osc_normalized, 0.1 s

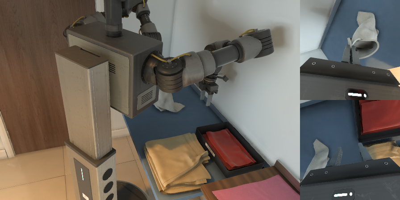R 465 -251 192, 0 0 -100, -52 -85 0, 50. L 476 55 233, 56 -4 -83, -83 5 -56, 4. Base. Camera -611 -678 924, 67 49 -56, 62 -78 5

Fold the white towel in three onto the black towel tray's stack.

[0.000, 0.000, 0.000, 0.000, 0.000, 0.000, 0.09, 0.007, 0.044, -0.036, 0.002, 0.022, 0.010, 0.97, 0.000, 0.000, 0.000]
